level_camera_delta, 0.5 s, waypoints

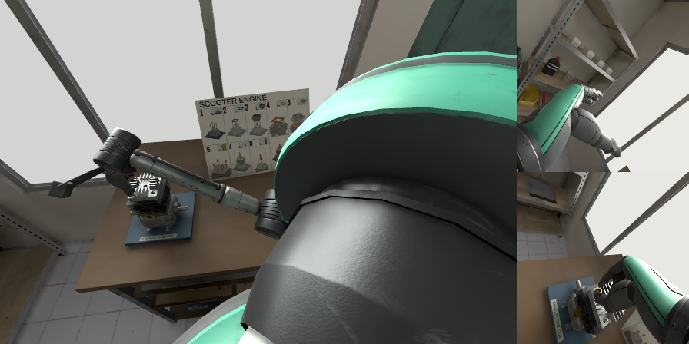R -344 444 344, -3 100 4, -78 -5 63, 3, tips 17 34 123, 16 59 124, 7 45 64, -10 42 57, -22 41 52. L -552 124 -160, -6 9 99, 99 14 5, 96, tips 15 12 123, 21 -106 124, 4 -106 125, -13 -107 122, -28 -104 102. Base. Head -54 48. Camera 643, 0 74 67, 100 0 0

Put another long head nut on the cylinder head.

R506488491500500500510t498494501i498506501m499499510r500499509l500498508 L500500500
